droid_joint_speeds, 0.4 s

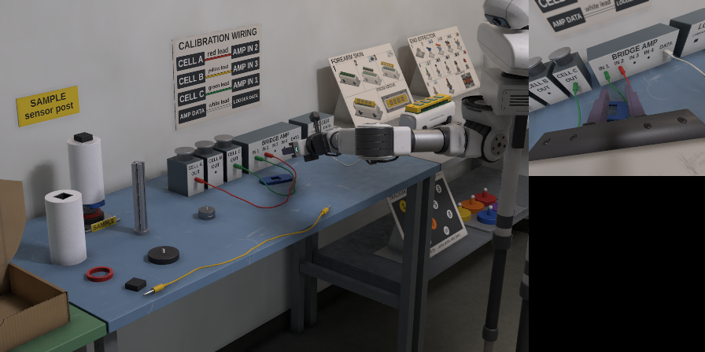R joints -35 99 104 119 -16 -31 94, 757 -325 955, 58 -72 -38, -78 -62 0, 29. Torso joints 616. Base. Camera 767 2127 1759, 3 -94 -34, -100 -3 0

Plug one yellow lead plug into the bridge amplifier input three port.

[-0.66, 0.17, 0.10, 0.20, 0.17, 0.91, 0.10, 0.70, 0.000, 0.000, 0.000, 0.000]
